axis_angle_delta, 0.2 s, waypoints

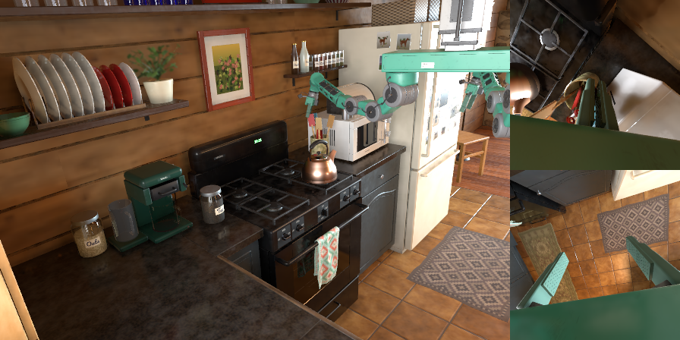R 545 63 335, -3 24 -97, 99 -9 -5, 104. L 202 891 284, -19 19 -96, 95 29 -13, 5. Base. Camera -1701 -371 816, 69 63 -36, 65 -75 -8

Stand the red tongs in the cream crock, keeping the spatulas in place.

right position: 0.0 0.0 0.0
left position: -0.3 -0.2 0.3; rotation: 0.05 -0.35 -0.94 13.3; gripper: 0.2
base: 0.0 0.0 0.0
